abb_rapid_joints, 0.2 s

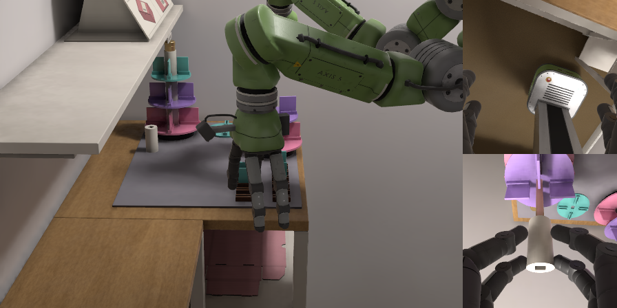R joints 23 -21 51 94 103 134 89, 396 -454 264, 5 -51 -86, 99 11 0, 22, tips 18 -19 147, 18 19 147, -18 21 147, -18 -21 147. L joints 17 -32 84 59 123 145 -147, 431 301 232, 0 0 -100, 30 -95 0, 126, tips 18 74 147, 18 -74 147, -18 -74 147, -18 74 147. Torso joints 840. Base. Camera 421 1324 721, 4 -93 -37, -100 -4 -1
T_ROB_R: MoveAbsJ [23.0,-21.3,50.7,94.4,102.8,133.6,89.4], vmax, fine, tool0;
T_ROB_R: g_MoveTo 22.4;
T_ROB_R: Set_thumb [18.4,-19.3,146.6];
T_ROB_R: Set_index [18.4,19.1,146.6];
T_ROB_R: Set_middle [-18.4,21.1,146.9];
T_ROB_R: Set_ring [-18.4,-21.0,146.9];
T_ROB_L: MoveAbsJ [16.5,-31.5,83.5,59.1,122.6,144.7,-146.5], vmax, fine, tool0;
T_ROB_L: g_MoveTo 126.1;
T_ROB_L: Set_thumb [18.4,74.0,146.6];
T_ROB_L: Set_index [18.4,-74.1,146.5];
T_ROB_L: Set_middle [-18.4,-74.1,146.5];
T_ROB_L: Set_ring [-18.4,74.1,146.5];
Set_torso [839.5];
Set_base [0.0,0.0,0.0];

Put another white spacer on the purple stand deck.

T_ROB_R: MoveAbsJ [23.2,-20.0,41.9,96.2,109.7,124.3,97.9], vmax, fine, tool0;
T_ROB_R: Set_thumb [18.4,-20.0,146.6];
T_ROB_R: Set_index [18.4,18.9,146.7];
T_ROB_R: Set_middle [-18.4,0.0,139.9];
T_ROB_R: Set_ring [-18.4,0.0,139.4];
Set_base [0.1,0.0,0.0];
